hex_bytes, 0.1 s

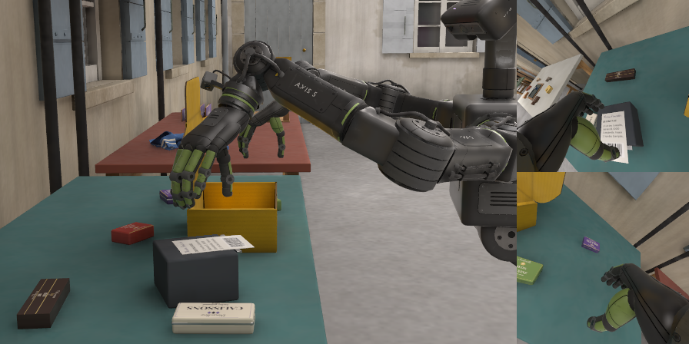R 11 284 1805, 0 100 -1, -100 0 0, 74, tips 15 4 125, 21 92 126, 4 93 125, -12 93 122, -27 94 107. L -87 237 1097, 1 100 1, 73 -1 69, 81, tips 15 0 125, 21 -95 125, 4 -97 125, -12 -96 122, -28 -97 106. Base. Camera 390, 0 18 98, 100 1 0

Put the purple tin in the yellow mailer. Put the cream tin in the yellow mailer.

7F87FD80A8008008003538008008008008008008008008008008008008008008007FE6E28497F7806684256800800800800800800800800800800800800800800800800800800
